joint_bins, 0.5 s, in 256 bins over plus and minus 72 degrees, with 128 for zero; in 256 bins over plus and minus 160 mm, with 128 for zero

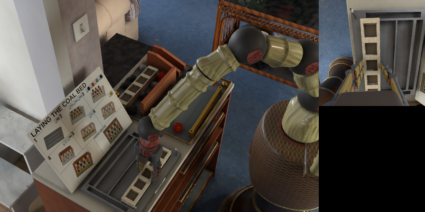R joints -31 28 28 83 -4 39 -41, 572 313 58, 4 -3 -100, 97 -24 5, 53. Torso joints 219. Base. Camera 297 1135 1369, 18 -65 -73, -96 -28 1

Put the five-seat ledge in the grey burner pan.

129 131 127 125 133 131 123 84 128 128 128 128
